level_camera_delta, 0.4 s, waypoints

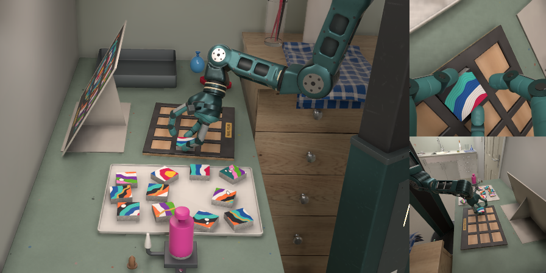R -27 811 1414, -55 84 3, -37 -27 89, 50, tips 0 -36 152, 22 12 149, -33 19 153. Base. Camera 850, 2 50 87, 100 -5 0

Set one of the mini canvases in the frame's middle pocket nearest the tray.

R500490500500500500510t500493500i508505501m495503500 B500500500
